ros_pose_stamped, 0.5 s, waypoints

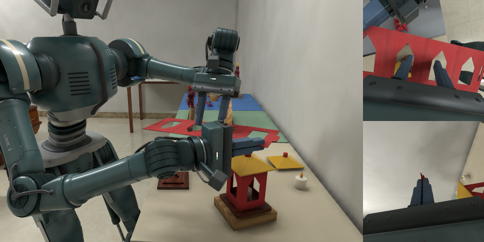R 637 -13 292, 62 78 0, 2 -1 -100, 1. L 500 28 305, 0 -36 -93, -100 -2 0, 48. Base. Camera 787 -539 510, -52 80 -30, 84 54 -1
right_pose: {position: {x: 0.6366, y: -0.0126, z: 0.2920}, orientation: {x: -0.668, y: 0.226, z: -0.239, w: 0.667}}
right_gripper: {position: 0.0012}
left_pose: {position: {x: 0.5005, y: 0.0283, z: 0.3051}, orientation: {x: 0.701, y: -0.689, z: 0.131, w: 0.131}}
left_gripper: {position: 0.0481}
base: {forward: 0.0000, left: 0.0000, turn_left: 0.000}

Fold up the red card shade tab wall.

right_pose: {position: {x: 0.6367, y: -0.0124, z: 0.2921}, orientation: {x: -0.668, y: 0.227, z: -0.239, w: 0.667}}
right_gripper: {position: 0.0000}
left_pose: {position: {x: 0.5023, y: 0.0679, z: 0.3226}, orientation: {x: 0.647, y: -0.725, z: 0.207, w: 0.116}}
left_gripper: {position: 0.0450}
base: {forward: 0.0004, left: -0.0001, turn_left: -0.001}
